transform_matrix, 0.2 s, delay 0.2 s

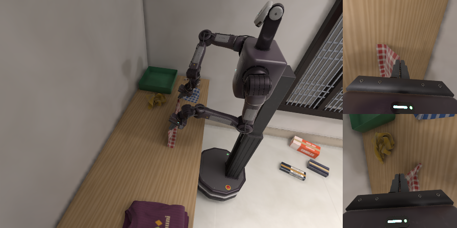R 490 -141 220, 47 -17 -87, -88 -5 -47, 3. L 490 206 220, 47 0 -88, 88 0 47, 2. Base. Camera 339 985 1145, 13 -70 -70, -98 -21 2
right matrix: -0.039 -0.884 0.466 0.490 -0.985 -0.045 -0.169 -0.141 0.171 -0.465 -0.869 0.220; gripper: 0.003
left matrix: -0.004 0.884 0.468 0.490 1.000 0.003 0.002 0.206 0.000 0.468 -0.884 0.220; gripper: 0.002
base: 0.000 0.000 0.000

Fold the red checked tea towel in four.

right matrix: -0.034 -0.877 0.479 0.522 -0.986 -0.050 -0.160 -0.140 0.164 -0.477 -0.863 0.187; gripper: 0.000
left matrix: -0.002 0.872 0.489 0.520 1.000 0.000 0.004 0.206 0.003 0.489 -0.872 0.186; gripper: 0.000
